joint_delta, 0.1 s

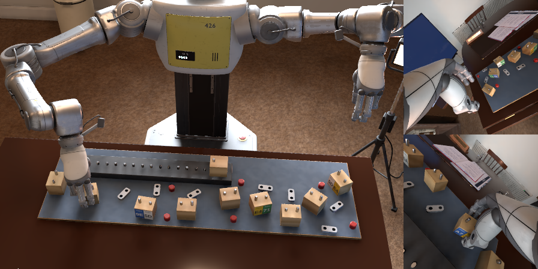R joints 59 67 -46 93 -108 65 -158, 674 -273 48, 0 0 -100, 96 28 0, 60, tips 12 13 134, 25 89 135, 7 88 135, -11 43 72. L joints 11 96 23 125 91 -85 41, 493 459 256, 0 0 -100, -100 0 0, 52, tips 13 -16 134, 26 -85 135, 7 -85 135, -11 -43 72. Torso joints 498. Base. Camera 1442 102 1116, -69 -5 -72, -7 100 1

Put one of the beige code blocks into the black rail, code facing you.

R499500500500500499499492t501504500i500495500m500495500r501500500 L500500500500500500500501t500500500i500500500m501500500r500500500 B500500500
